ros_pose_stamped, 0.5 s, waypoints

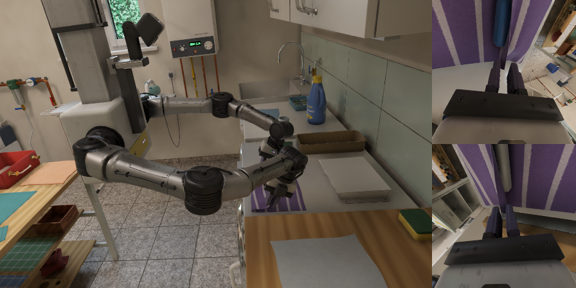R 573 -171 893, -42 0 -91, 91 -2 -42, 11. L 574 69 894, -43 1 -90, -90 2 43, 17. Base. Camera 506 -961 1499, -11 90 -42, 99 6 -12
right_pose: {position: {x: 0.5725, y: -0.1712, z: 0.8935}, orientation: {x: -0.696, y: -0.685, z: 0.153, w: 0.154}}
right_gripper: {position: 0.0112}
left_pose: {position: {x: 0.5744, y: 0.0685, z: 0.8935}, orientation: {x: 0.683, y: -0.697, z: -0.156, w: 0.153}}
left_gripper: {position: 0.0166}
base: {forward: 0.0000, left: 0.0000, turn_left: 0.000}

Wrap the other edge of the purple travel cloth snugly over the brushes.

right_pose: {position: {x: 0.5727, y: -0.1712, z: 0.8934}, orientation: {x: -0.696, y: -0.685, z: 0.152, w: 0.153}}
right_gripper: {position: 0.0379}
left_pose: {position: {x: 0.5749, y: 0.0684, z: 0.8940}, orientation: {x: 0.683, y: -0.697, z: -0.155, w: 0.152}}
left_gripper: {position: 0.0380}
